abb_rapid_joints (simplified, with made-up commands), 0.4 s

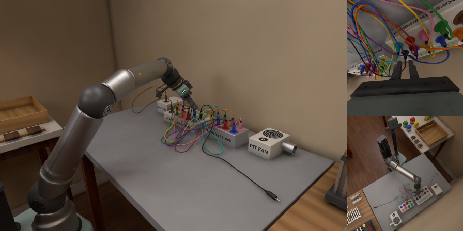R joints -120 -31 -109 78 -57 68 54, 631 -219 113, 44 -38 -81, 65 76 0, 19. Torso joints 268. Base. Camera -239 -733 469, 75 54 -37, 57 -82 -3
MoveAbsJ [-119.7,-31.0,-109.0,78.1,-57.4,67.7,53.6], v10, fine, tool0;
g_MoveTo 18.5;
Set_torso [267.6];
Set_base [0.0,0.0,0.0];

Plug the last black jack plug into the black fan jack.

MoveAbsJ [-108.9,-22.5,-101.9,78.0,-52.0,74.9,34.4], v300, fine, tool0;
g_MoveTo 21.8;
Set_base [0.1,0.1,0.0];
